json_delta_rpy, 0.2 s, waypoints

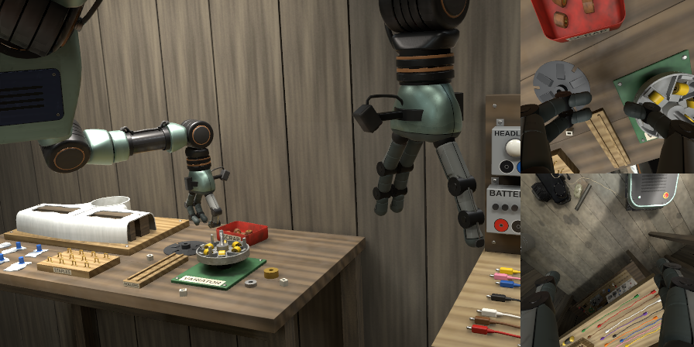R 447 -431 1121, 0 0 -100, 0 100 0, 126, tips 0 -75 146, 12 74 147, -12 74 147. L 464 476 880, 3 0 -100, 20 -98 1, 38, tips 0 29 129, 12 -26 131, -12 -26 131. Base. Camera 28 -982 1323, 37 91 -21, 92 -39 -7

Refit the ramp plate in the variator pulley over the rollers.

{"right": {"position": {"x": 0.1, "y": -0.2, "z": -0.2}}, "left": {"position": {"x": -18.9, "y": 50.3, "z": -11.7}, "rotation": {"roll": -0.3, "pitch": 0.6, "yaw": 14.5}, "grip": 0.28, "thumb": {"thumb_x": 0.0, "thumb_y": -1.7, "thumb_z": -0.1}, "index": {"index_x": 0.0, "index_y": 0.7, "index_z": 0.0}, "middle": {"middle_x": 0.0, "middle_y": 0.5, "middle_z": 0.0}}, "base": {"forward": 0.0, "left": -0.1, "turn_left": 0.0}}
